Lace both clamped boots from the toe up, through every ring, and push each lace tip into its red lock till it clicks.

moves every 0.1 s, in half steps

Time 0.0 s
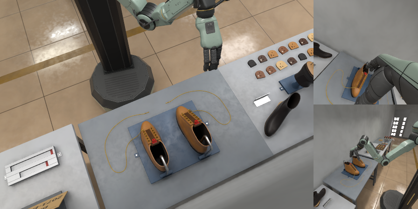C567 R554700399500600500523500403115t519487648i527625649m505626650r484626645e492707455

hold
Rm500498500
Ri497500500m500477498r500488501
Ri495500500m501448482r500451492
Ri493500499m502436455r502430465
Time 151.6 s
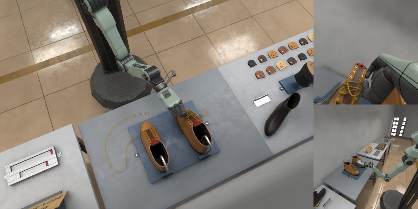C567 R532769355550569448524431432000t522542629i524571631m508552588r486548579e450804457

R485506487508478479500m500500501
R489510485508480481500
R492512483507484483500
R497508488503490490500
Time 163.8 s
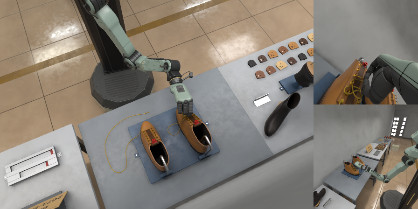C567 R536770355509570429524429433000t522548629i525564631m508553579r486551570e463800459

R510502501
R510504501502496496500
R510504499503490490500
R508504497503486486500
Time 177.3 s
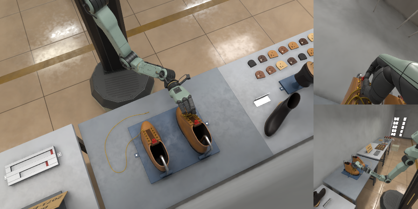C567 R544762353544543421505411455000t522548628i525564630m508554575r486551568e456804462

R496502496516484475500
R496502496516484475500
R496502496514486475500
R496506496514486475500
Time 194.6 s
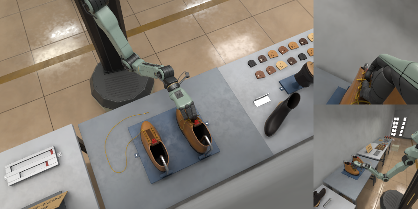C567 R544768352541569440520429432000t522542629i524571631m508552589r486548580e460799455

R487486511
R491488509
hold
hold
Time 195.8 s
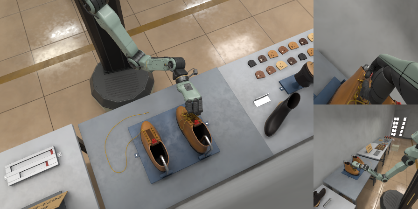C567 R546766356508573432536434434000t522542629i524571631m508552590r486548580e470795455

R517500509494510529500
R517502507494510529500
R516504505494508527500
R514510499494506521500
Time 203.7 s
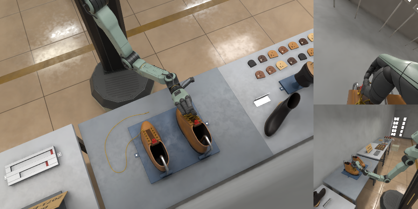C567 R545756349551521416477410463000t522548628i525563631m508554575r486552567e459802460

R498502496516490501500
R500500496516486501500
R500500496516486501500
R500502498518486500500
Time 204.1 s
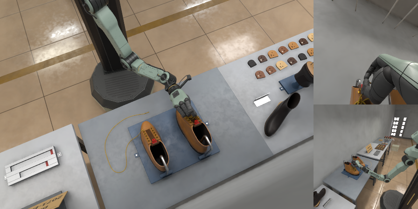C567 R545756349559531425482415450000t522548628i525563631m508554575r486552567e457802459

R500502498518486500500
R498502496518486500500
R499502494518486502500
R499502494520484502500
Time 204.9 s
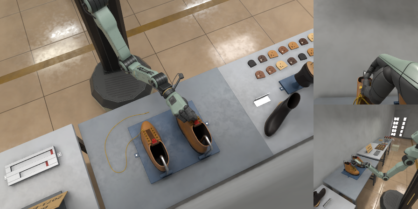C567 R546760348572550451497433426000t522548628i525563631m508554575r486552567e456800452

R502510500
hold
hold
hold
R500502502499504508500
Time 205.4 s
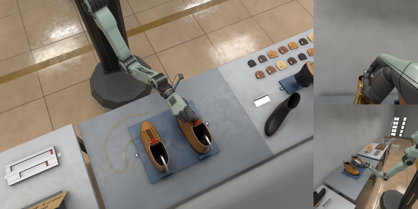C567 R546760348572551452497433425000t522548628i525563631m508554575r486552567e456800451

R500504502498506518500
R502502504498508522500
R502502502498508520500
R500500502497504512500
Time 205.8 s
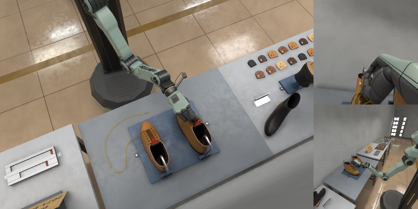C567 R546762348562558448502432427000t522548628i525563631m508554575r486552567e458798451

R500500500
R496502498
R492502495
R490504495500502502500
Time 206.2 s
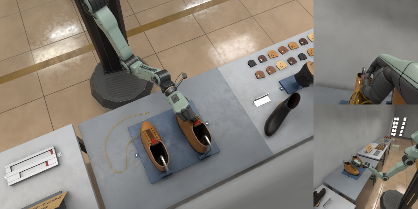C567 R545762348560560447504432427000t522548628i525563631m508554575r486552567e458799451

R490504495500504504500
R492502495501508508500
R492500495499512512500
R494502497499516516500
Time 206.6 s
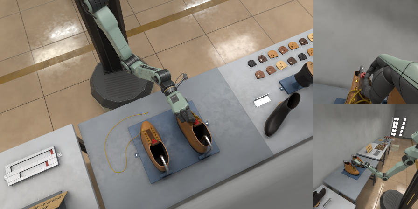C567 R543763346553563443504432427000t522548628i525563631m508554575r486552567e459798451

R496502498500518520500
R496500498500518518500
R494498499499514514500
R494498499499508510500
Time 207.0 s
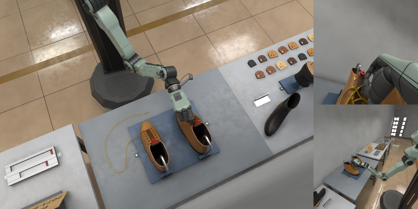C567 R541763345537569438504432427000t522548628i525563631m508554575r486552567e464796451

hold
hold
hold
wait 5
Rt501504498i501496498
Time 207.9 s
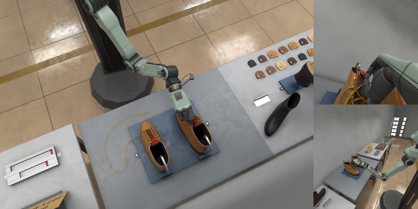C567 R541763345534570437504432427000t522548628i525563631m508554575r486552567e465795451

Rt500501500i500499500
Rt500499500i500501500
hold
Rt500498500i500502500
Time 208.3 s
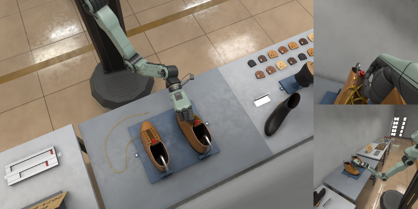C567 R541763345534570437504432427000t522547629i525564631m508554575r486552567e465795451

Rt500498500i500502500
Rt500495500i499506500
Ri498508500m500499506r500498505
Rt500498500i498508500m500497509r500499506
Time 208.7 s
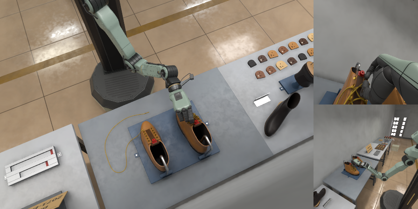C567 R540763345534570437504432427000t522542629i524570630m508553579r486551570e465795451

Ri499506500m500499510r500499506
R498496504r500499506
R497488512i500498500m500501504r500499505
R493484515500496498500m500500503r500498505
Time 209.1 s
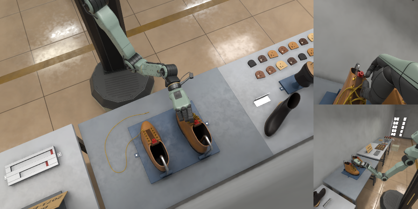C567 R540762347535569437504432427001t522543629i524573631m508553587r486550577e465795451

R487486511501486494500i500497500
R480490504501476492500i500498500m500500502
R478498496501470490500
R479502490503468490500
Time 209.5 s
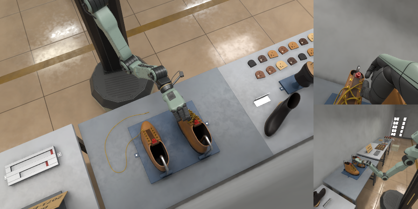C567 R536760348550567446513432428000t522543629i524571631m508552589r486548579e458798450

R481504488503468490500
R485506485501470490500
R489512483501476490500
R492514483501482492500
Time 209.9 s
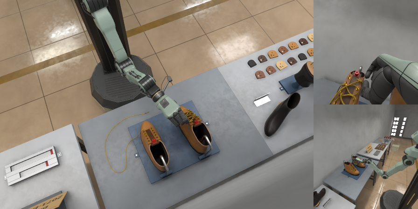C567 R534762345564564458523432431000t522543629i524571631m508552589r486548579e451799446

hold
hold
hold
hold
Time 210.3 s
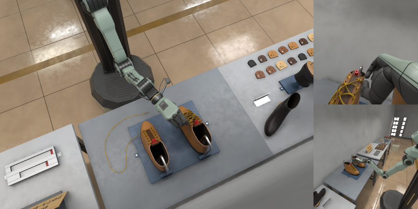C567 R534762344566563460524431431000t522543629i524571631m508552589r486548579e449799445

R504502498512508501500
R506504497526516502500
R506504497530518503500
R504504496528520504500
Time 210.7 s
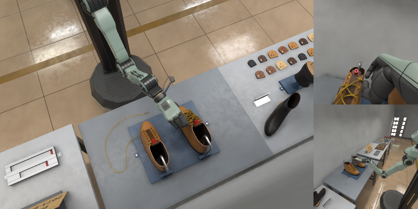C567 R535764344561571465516446418000t522543629i524571631m508552589r486548579e453796443

R506504496524518504500
R508506495520514502500
R508508497512508501500
R506508497
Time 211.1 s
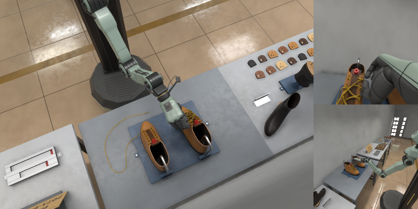C567 R536765343557576469509457410000t522543629i524570631m508552590r486548579e458792440

R504506498500500502500
hold
hold
Rt500503500i500497501
Rt500504500i500496501
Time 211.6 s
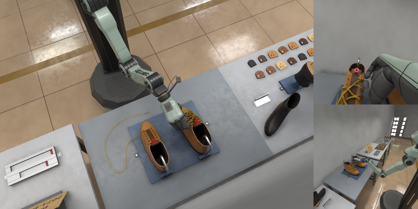C567 R536765343557576469509456410000t522543629i524570630m508552589r486548579e458792440

Rt500504500i500496501
R502504500t501504500i501495500
Rt501504500i501495500
Rt500504500i501495500
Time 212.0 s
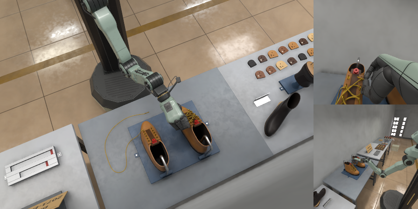C567 R536765343557576469509456410000t522548629i525565631m508552590r486548579e458792440

Rt500500499i500499499
Rt500503498i500496498m500500499r500500499
Rt501506496i501493496m500499496r500500497
Rt501508496i502492496r500500496
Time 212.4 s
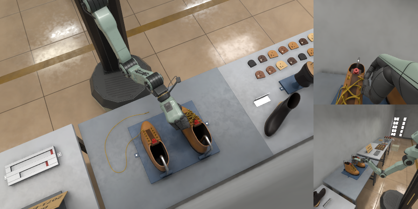C567 R536765343557576469509456410000t522548629i525565631m508552587r486548577e458792440

R498504500m500500496
R492506499i501492496m500500496r500500497
R484504495m500500496r500500497
R479502494t500505497i500494497m500500496r500501497
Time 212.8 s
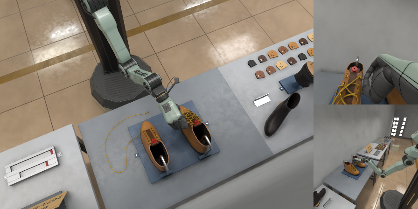C567 R534767342557576469510457410000t522548629i525564631m508552582r486548573e457793440

R476496496t501504498i501496498m500500496r500501497
R472488500m500501497r500501497
R472476502r500501498
R474464506t500504498m500501500
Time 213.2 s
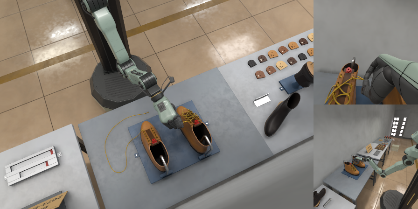C567 R528763342557576469510456411000t522548629i525564631m508553579r486550570e455793440

R478448504492496501500r500501500
R484436497484492503500m500500501r500500501
R489426491478488506500
R491416485472486506500
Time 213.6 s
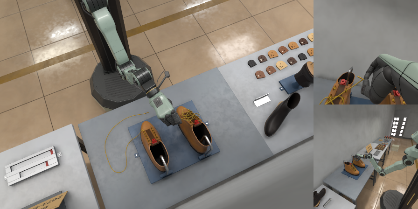C567 R525748341557573463517445418000t522548629i525564631m508553579r486550571e455790435

R491416483472486506500
R491422485474486506500t501505498i501495498m500500499r500501499
R493434487476488504500t501506497i501494497m500501498r500501498
R495448488480490502500m500501497
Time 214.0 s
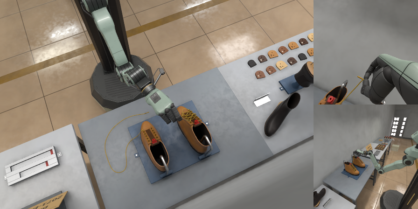C567 R523731337558568455527432432000t522548629i525564631m508554578r486551569e454784427

R497466492488494501500t501507496i501493496r500501498
R498486496496498500500t501506497i501494497
Rt500504498i500496498
Rm500500501r500499501
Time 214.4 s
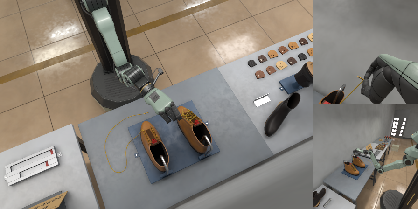C567 R523728337558567454529429435000t522548629i525564631m508554577r486552568e454782425

Rm500499502r500499502
R502508502492504503500i501496498
R504524504482512506500m500500502
R506534505474518506500m500500501
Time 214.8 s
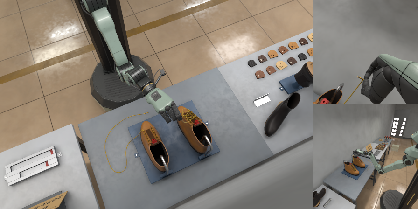C567 R523731337554563444527425440000t522548629i525564631m508553579r486551570e455785429

R506536505473520508500
R506536505473520508500t501505497i501495497
R506536505473520508500t501506497m500500498r500500499
R511534507470520507500i501494497m500501498r500500498
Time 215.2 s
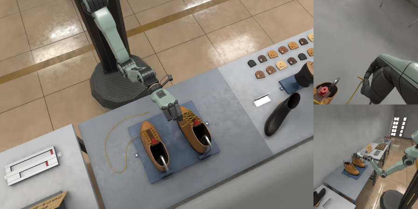C567 R524739337540552425524415453000t522548629i525564631m508553578r486551569e455794441

R513530507470520507500t501507496i501493496m500501498r500501498
R513528507472518506500t501508496m500501498
R513522507476514506500
R513518507478514504500t501507496
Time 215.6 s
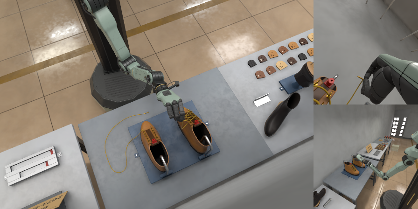C567 R526743338528537411523408468000t522548629i525564631m508554576r486552568e455800450

R513512507480512504500t501505497i501495497r500500499
R515510507482510504500t501506497i501494497
R512508505482508502500t501504498i501496498
R512508505484508503500m500499502r500499502
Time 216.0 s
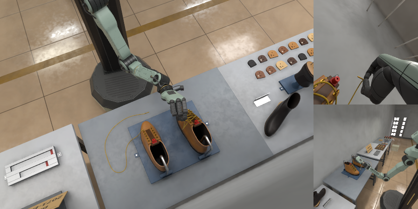C567 R528745339521526406523405478000t522548629i525564631m508554576r486552567e455801454

R513506507484508503500m500499503
R515504507484508501500t500504498r500499503
R515504507484508501500m500500502
R515502507484508501500
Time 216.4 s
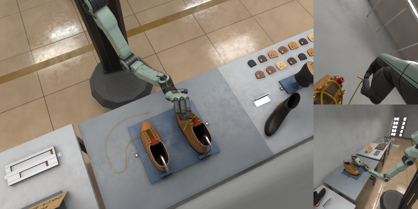C567 R532746341514514402523403490000t522548629i525564631m508553579r486551570e457801455

R515506511484508503500
R517508513484508503500
R519510514484506501500
R516516519488504501500
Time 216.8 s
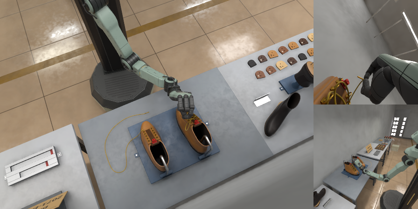C567 R536748344509502400525403500000t522548629i525564631m508554579r486551570e459801456

R512522523494502501500
R508524525
R508528525
R508526523
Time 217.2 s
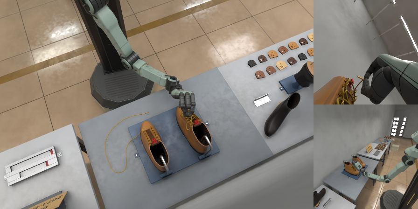C567 R537753349509501400525403501000t522548629i525564631m508554579r486551570e458802460

R506522520
R503514512
hold
R500500500
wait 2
